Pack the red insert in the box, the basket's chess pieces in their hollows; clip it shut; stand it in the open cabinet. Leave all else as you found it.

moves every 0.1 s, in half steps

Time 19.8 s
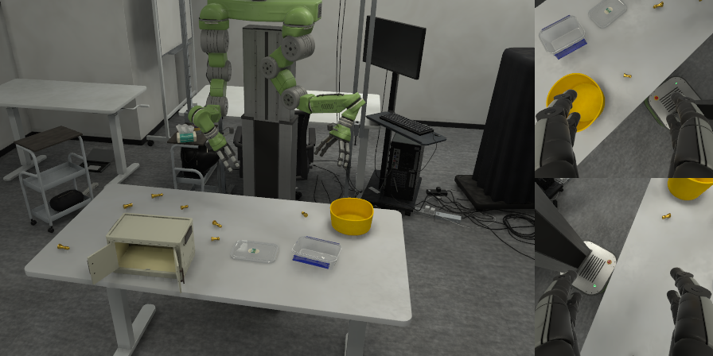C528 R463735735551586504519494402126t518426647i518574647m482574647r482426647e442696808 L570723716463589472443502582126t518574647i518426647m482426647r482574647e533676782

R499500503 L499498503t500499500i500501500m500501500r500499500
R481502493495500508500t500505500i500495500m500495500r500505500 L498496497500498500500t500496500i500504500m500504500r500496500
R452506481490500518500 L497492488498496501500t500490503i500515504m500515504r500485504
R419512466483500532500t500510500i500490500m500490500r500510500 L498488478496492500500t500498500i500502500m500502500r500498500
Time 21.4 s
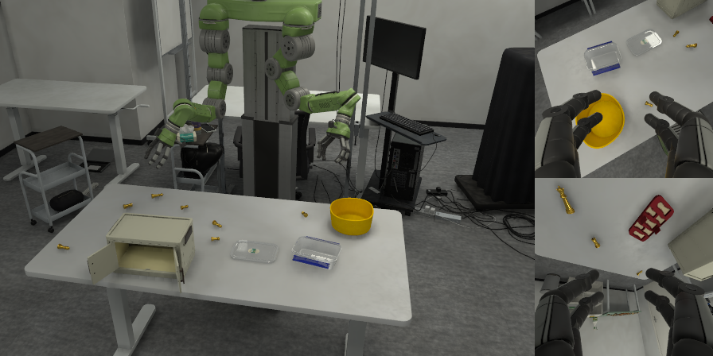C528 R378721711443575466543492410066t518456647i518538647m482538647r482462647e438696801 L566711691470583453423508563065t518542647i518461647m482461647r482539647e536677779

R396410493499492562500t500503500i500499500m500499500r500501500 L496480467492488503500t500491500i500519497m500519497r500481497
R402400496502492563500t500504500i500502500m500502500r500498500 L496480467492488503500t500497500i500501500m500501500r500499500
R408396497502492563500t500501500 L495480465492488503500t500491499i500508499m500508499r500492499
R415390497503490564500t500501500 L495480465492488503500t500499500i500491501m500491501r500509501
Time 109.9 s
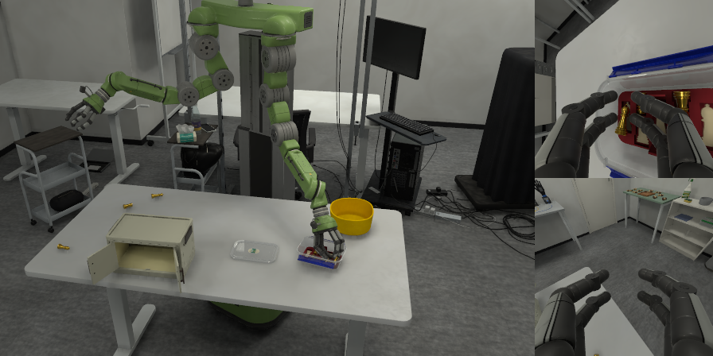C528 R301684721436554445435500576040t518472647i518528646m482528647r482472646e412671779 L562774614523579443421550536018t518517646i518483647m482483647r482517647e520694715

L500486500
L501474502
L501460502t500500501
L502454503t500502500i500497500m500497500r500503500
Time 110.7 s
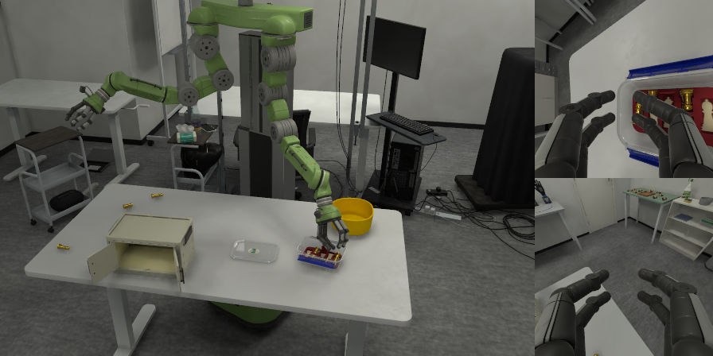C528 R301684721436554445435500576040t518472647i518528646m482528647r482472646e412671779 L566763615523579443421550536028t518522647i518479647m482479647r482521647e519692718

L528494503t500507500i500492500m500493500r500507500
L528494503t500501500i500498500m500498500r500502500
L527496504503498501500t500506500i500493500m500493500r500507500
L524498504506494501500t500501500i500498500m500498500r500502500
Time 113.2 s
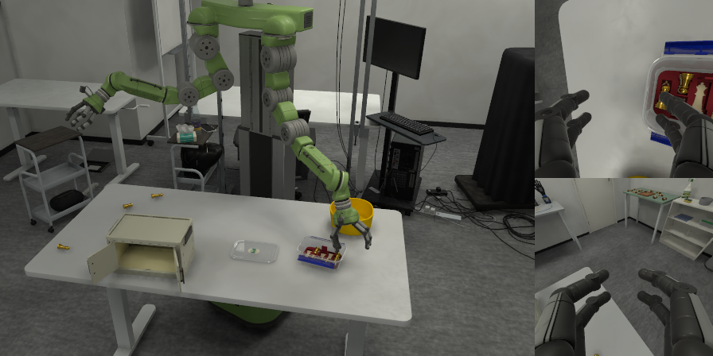C528 R301684721436554445435500576040t518472647i518528646m482528647r482472646e412671779 L581765616525592468411534529098t518557646i518443646m482443646r482557646e530686701

L499526503
L501520502498500501500
L500514500
L498506501
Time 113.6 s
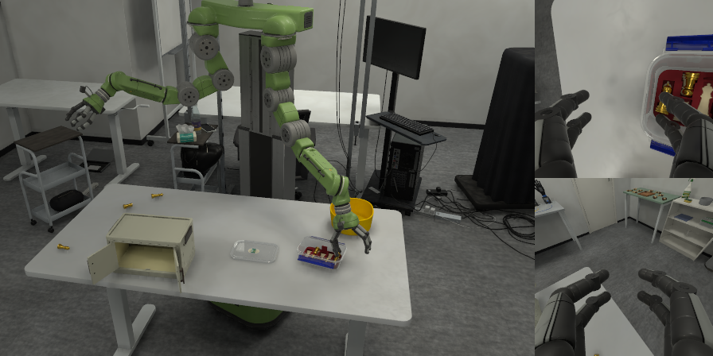C528 R301684721436554445435500576040t518472647i518528646m482528647r482472646e412671779 L581770616524592468411534529098t518557646i518443646m482443646r482557646e530687699

L496502498
L498498497
L498498497
L498498497
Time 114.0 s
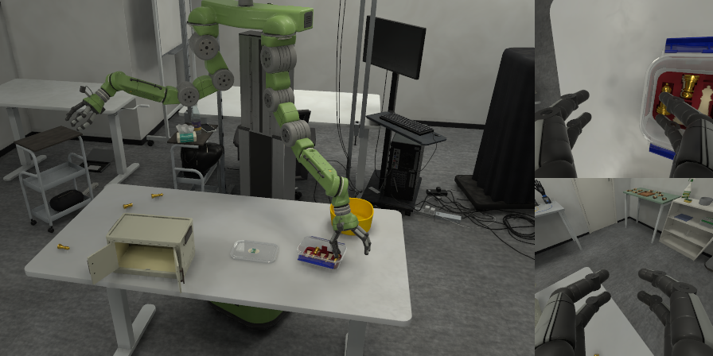C528 R301684721436554445435500576040t518472647i518528646m482528647r482472646e412671779 L581770615524592468411534529098t518557646i518443646m482443646r482557646e530687699

L496498498
L499498498
hold
hold
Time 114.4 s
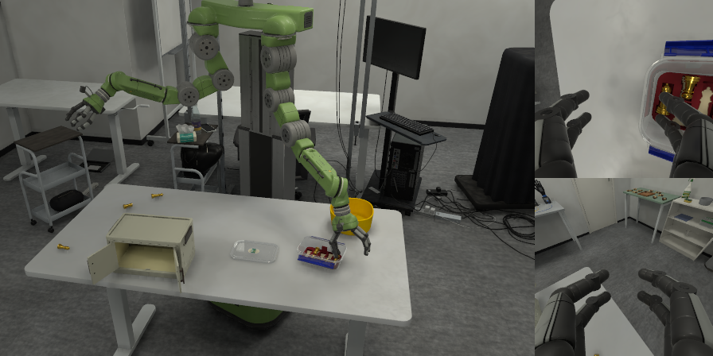C528 R301684721436554445435500576040t518472647i518528646m482528647r482472646e412671779 L580770614524592468411534529098t518557646i518443646m482443646r482557646e530686698

L499498503
L500496504
L502492506
L503478508
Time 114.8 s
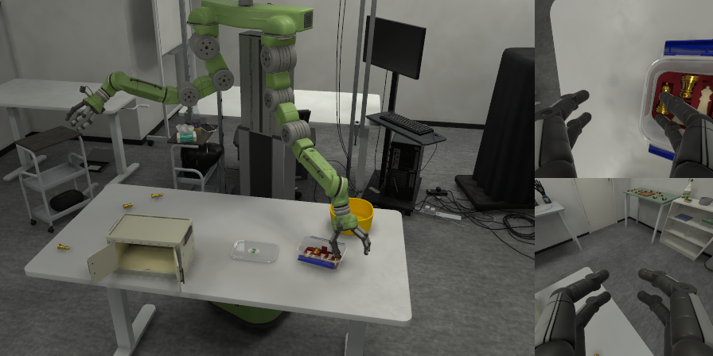C528 R301684721436554445435500576040t518472647i518528646m482528647r482472646e412671779 L580770615524592468411534529098t518557646i518443646m482443646r482557646e530686699

L503466508
L502464506
L500470504
L499482503
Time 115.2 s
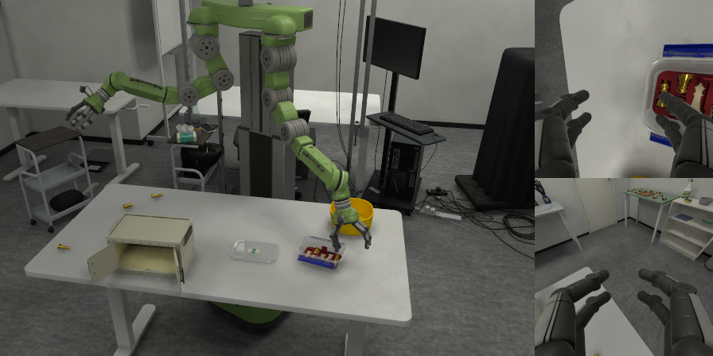C528 R301684721436554445435500576040t518472647i518528646m482528647r482472646e412671779 L581764616524591468411534529098t518557646i518443646m482443646r482557646e529686701

hold
hold
hold
hold
L501472502
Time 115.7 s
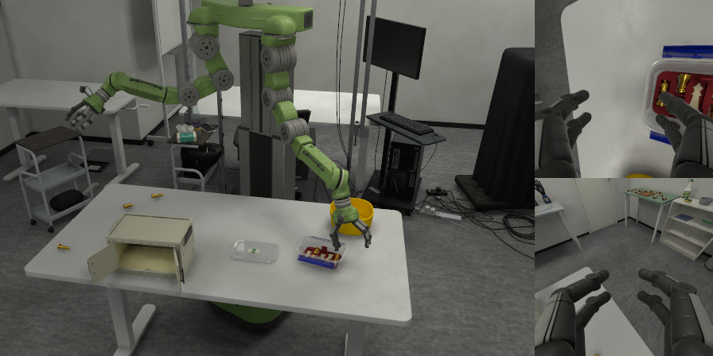C528 R301684721436554445435500576040t518472647i518528646m482528647r482472646e412671779 L581763616524592468411534529098t518557646i518443646m482443646r482557646e529686701

L501442502
L501412502
L501396502
L501386502
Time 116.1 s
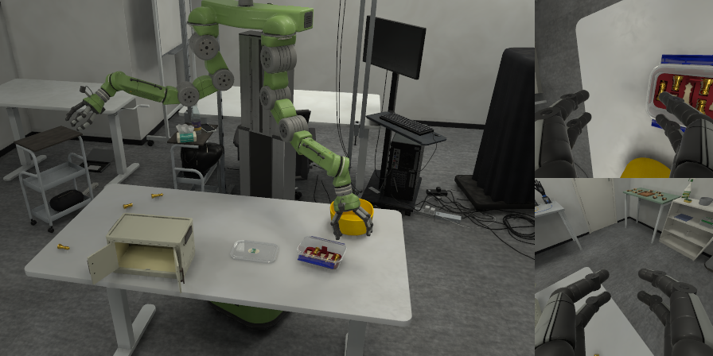C528 R301684721436554445435500576040t518472647i518528646m482528647r482472646e412671779 L581747616525591467411534529098t518557646i518443646m482443646r482557646e528683703

L501386502
L500386500
L502386499
L501386502
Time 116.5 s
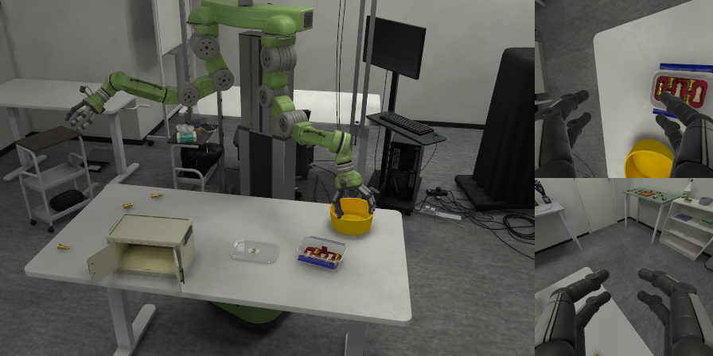C528 R301684721436554445435500576040t518472647i518528646m482528647r482472646e412671779 L581724616525591467411535529098t518557646i518443646m482443646r482557646e528676703

L501386502
L501402502
L501424502
L501456502
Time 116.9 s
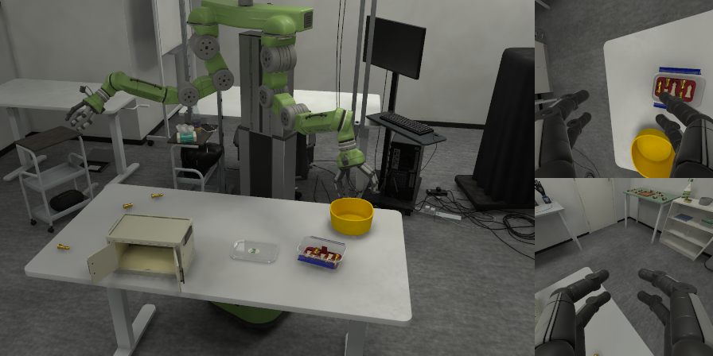C528 R301684721436554445435500576040t518472647i518528646m482528647r482472646e412671779 L581706616525591467411535529098t518557646i518443646m482443646r482557646e529669701

hold
hold
B500499500
L501498502 B504492500
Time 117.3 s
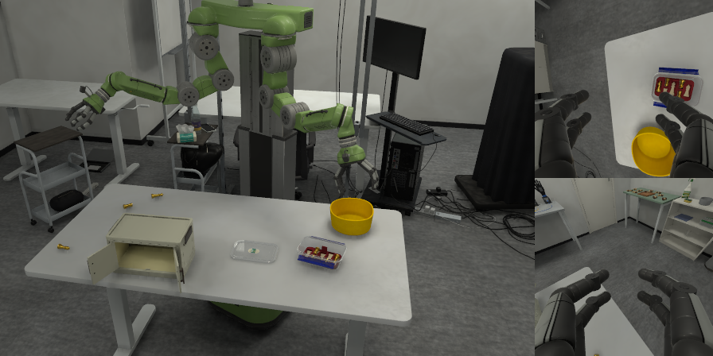C528 R301684721436554445435500576040t518472647i518528646m482528647r482472646e412671779 L581703616524592468411534529098t518557646i518443646m482443646r482557646e530668700

B511480500
B518465500
B524454499
B527449499
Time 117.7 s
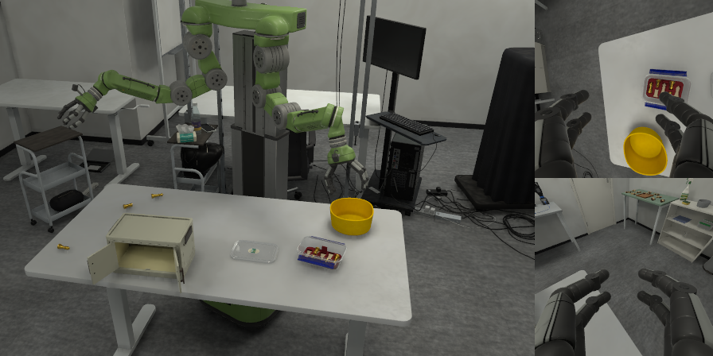C528 R290683723435553445435499576040t518472647i518528646m482528647r482472646e398671781 L569703617524592468410533529098t518557646i518443646m482443646r482557646e516668703

B527450499
B523456500
B517466500
B510481500
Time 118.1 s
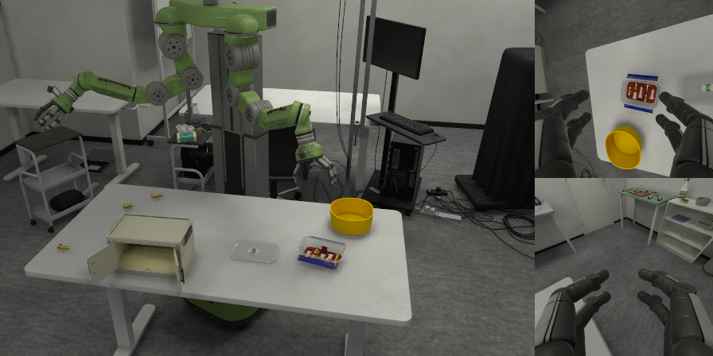C528 R265685726436554445435500576040t518472647i518528646m482528647r482472646e378671784 L544702620525591468411535529098t518557646i518443646m482443646r482557646e495668705

hold
hold
hold
hold
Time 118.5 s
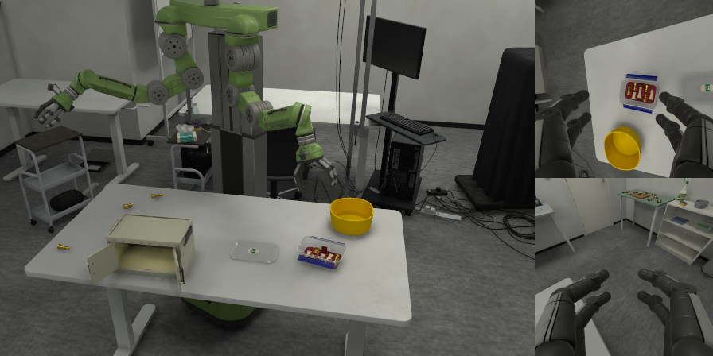C528 R267683726436553445435499576040t518472647i518528646m482528647r482472646e376671785 L546703620524592468411534529098t518557646i518443646m482443646r482557646e494668705

hold
hold
hold
hold
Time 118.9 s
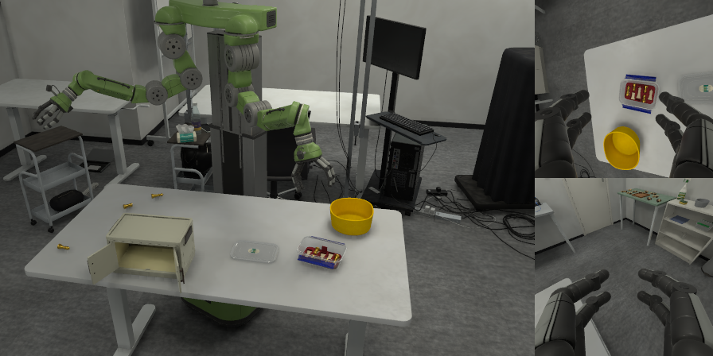C528 R265684726436554445435500576040t518472647i518528646m482528647r482472646e376671784 L544703620525591468411534530098t518557646i518443646m482443646r482557646e494668705

hold
hold
hold
R498506501e499506498 L498504501e500506500
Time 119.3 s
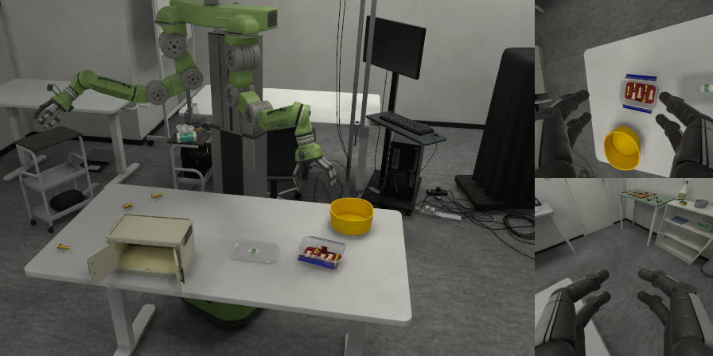C528 R266684726436554445435500576040t518472647i518528646m482528647r482472646e376671784 L545703620524592468411534530098t518557646i518443646m482443646r482557646e494668705

R497518502e500518500 L497514502e500518500
R498532504e500532500 L498528504e500532500
R500540504e500542500 L499540503e500542500
R502550503e501548502 L502552503e500548500
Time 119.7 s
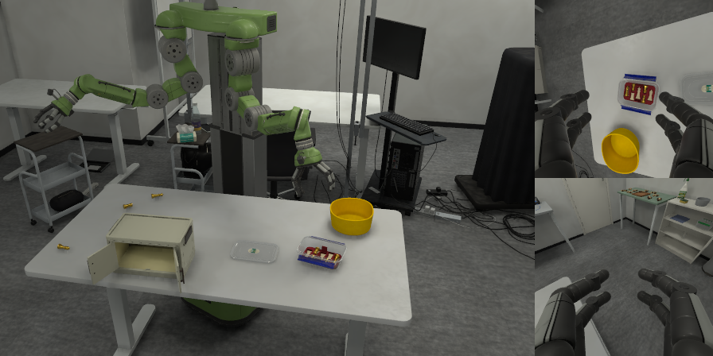C528 R265690726436554445435500576040t518472647i518528646m482528647r482472646e376677784 L544709620524591468411534530098t518557646i518443646m482443646r482557646e494674705

R503556501e503550501 L502558503e498550501
R501554502e500548500 L501554502e498550501
R499548503e500548500 L501548502e500548500
R499544503e500546500 L501542502e500546500
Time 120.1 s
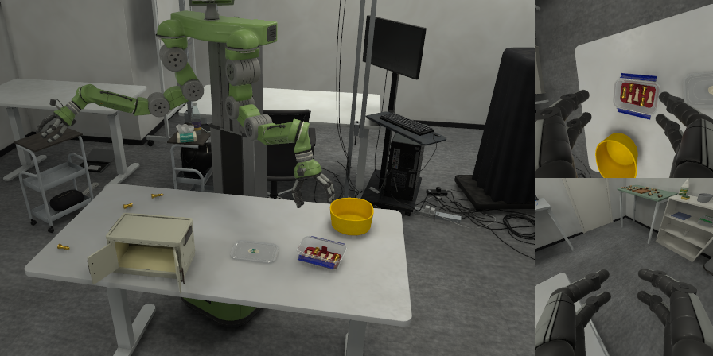C528 R265701726436554445435500576040t518472647i518528646m482528647r482472646e376687785 L545720620524592468411534529098t518557646i518443646m482443646r482557646e494684705

R499542503e500546500 L499542503e500544500
R501544502e500546500 L499542503e500546500
R501546502e500546500 L499546503e500548500
R501546502e500546500 L501544502e500546500
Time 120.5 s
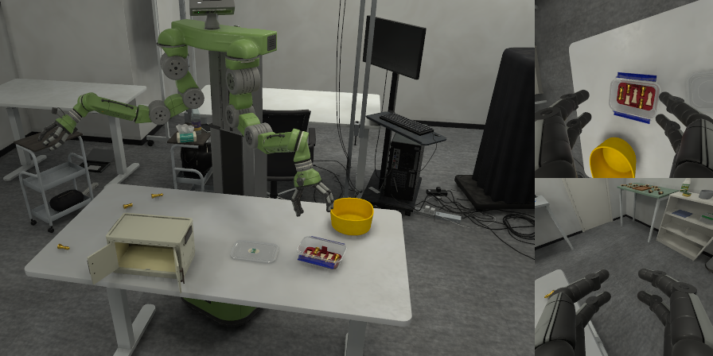C528 R265710726436554445435500576040t518472647i518528646m482528647r482472646e376696785 L544729620524591468411534529098t518557646i518443646m482443646r482557646e494693705

R499544503e500546500 L501546502e500546500
R499542503e500546500 L501542502e500544500
R499544503e500546500 L499544503e500546500
R501544502e500546500 L499544503e500546500
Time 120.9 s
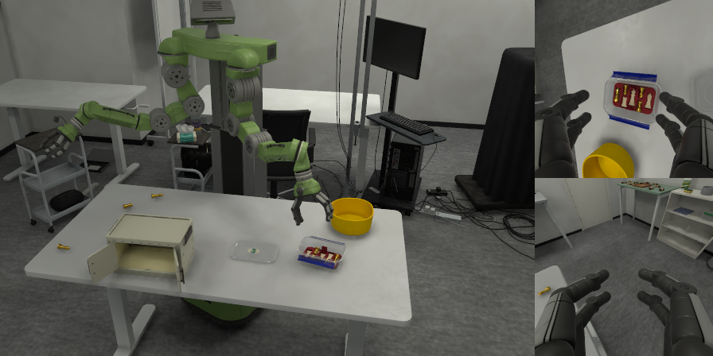C528 R265719726436554445435500576040t518472647i518528646m482528647r482472646e376706785 L544739620524591468411534529098t518557646i518443646m482443646r482557646e494703705

R501540502e500544500 L499540503e500544500
R501532502e497540499 L501530502e501540497
R499518503e497526499 L501516502e501526497
L501506502
